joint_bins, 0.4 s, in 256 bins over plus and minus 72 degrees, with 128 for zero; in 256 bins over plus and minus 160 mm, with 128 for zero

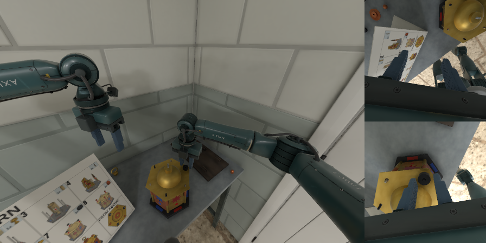R joints 74 19 -79 86 -105 94 93, 486 -50 172, 0 0 -100, -48 -88 -1, 31. L joints 116 47 -99 108 -70 95 -141, 418 189 362, 0 1 -100, -38 -93 -1, 63. Torso joints 488. Base. Camera 119 -7 618, 85 -6 -53, -7 -100 0

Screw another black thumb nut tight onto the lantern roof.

129 152 132 142 133 130 118 72 129 150 117 126 119 126 149 127 128 128 128 128
